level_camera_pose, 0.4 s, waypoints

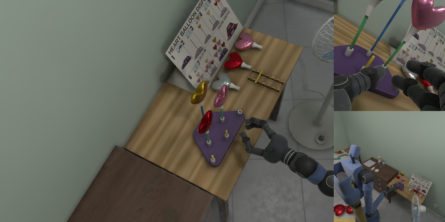R 93 1406 570, -72 22 66, 49 -51 71, 22, tips 0 -18 177, 15 38 178, -15 15 178. Base. Camera 1526, -14 89 43, 99 16 0
R523851392428522566549449571022t500500500i500500500m500500500 B500500500

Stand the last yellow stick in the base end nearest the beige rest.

R538839407451550571566469568022
